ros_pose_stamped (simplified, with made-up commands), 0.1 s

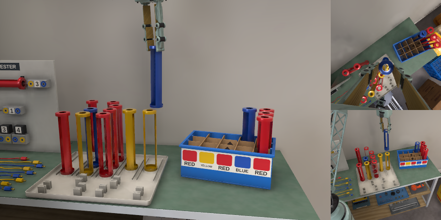R 857 193 1296, 8 3 -100, 20 -98 -1, 53. Base. Camera 374 -948 1311, 41 89 -22, 91 -42 -1
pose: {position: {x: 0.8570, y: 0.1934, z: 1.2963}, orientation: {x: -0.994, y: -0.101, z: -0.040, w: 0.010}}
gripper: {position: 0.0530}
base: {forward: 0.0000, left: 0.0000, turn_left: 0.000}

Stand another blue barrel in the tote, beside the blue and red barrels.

pose: {position: {x: 0.8990, y: 0.1583, z: 1.2840}, orientation: {x: -0.995, y: -0.084, z: -0.050, w: 0.004}}
gripper: {position: 0.0473}
base: {forward: 0.0000, left: 0.0001, turn_left: 0.000}
